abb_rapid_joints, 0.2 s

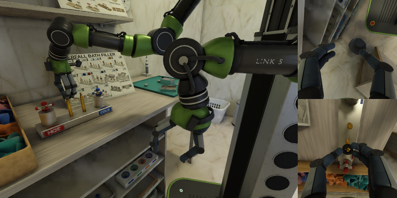R joints -32 34 69 -31 -77 -128, 641 64 130, 0 0 -100, -94 34 1, 20, tips 0 -20 145, 12 17 146, -12 17 146. L joints 0 -44 136 0 -110 0, 209 221 52, 38 -1 -93, -93 0 -38, 60, tips 0 39 145, 12 -38 146, -12 -38 146. Torso joints 688. Base. Camera 193 521 314, 21 -91 -36, -98 -22 -2
T_ROB_R: MoveAbsJ [-31.9,33.5,68.8,-30.8,-77.0,-128.2], vmax, fine, tool0;
T_ROB_R: g_MoveTo 20.1;
T_ROB_R: Set_thumb [0.0,-20.1,145.1];
T_ROB_R: Set_index [11.5,16.9,146.3];
T_ROB_R: Set_middle [-11.5,17.3,146.3];
T_ROB_L: MoveAbsJ [0.2,-44.0,135.7,0.0,-109.6,-0.5], vmax, fine, tool0;
T_ROB_L: g_MoveTo 59.6;
T_ROB_L: Set_thumb [0.0,38.9,145.2];
T_ROB_L: Set_index [11.5,-37.8,146.5];
T_ROB_L: Set_middle [-11.5,-37.8,146.5];
Set_torso [687.7];
Set_base [0.0,0.0,0.0];

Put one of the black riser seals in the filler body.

T_ROB_R: MoveAbsJ [-31.8,33.5,67.7,-30.9,-75.9,-127.7], vmax, fine, tool0;
T_ROB_R: g_MoveTo 5.2;
T_ROB_R: Set_thumb [0.0,-13.9,143.5];
T_ROB_R: Set_index [11.5,11.9,145.3];
T_ROB_R: Set_middle [-11.5,12.2,145.3];
T_ROB_L: MoveAbsJ [0.2,-44.0,135.7,0.0,-109.6,-0.4], vmax, fine, tool0;
T_ROB_L: g_MoveTo 60.5;
T_ROB_L: Set_thumb [0.0,39.3,145.1];
T_ROB_L: Set_index [11.5,-38.6,146.5];
T_ROB_L: Set_middle [-11.5,-38.6,146.5];
